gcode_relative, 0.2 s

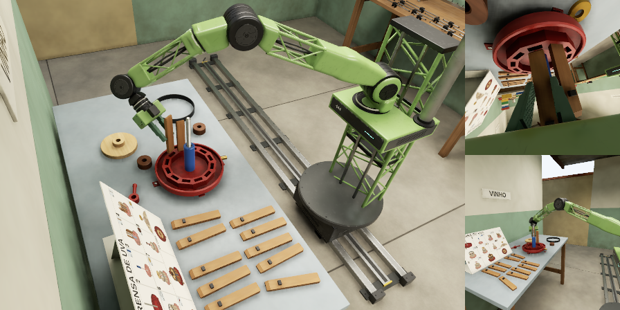R 982 -101 933, -39 68 -62, -87 -50 0, 29. Base. Camera 1268 846 1819, -37 -61 -70, -89 45 7

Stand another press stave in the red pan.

G91 G1 X0.0 Y0.8 Z-2.2 A0.0 B0.0 C0.0 S14.7
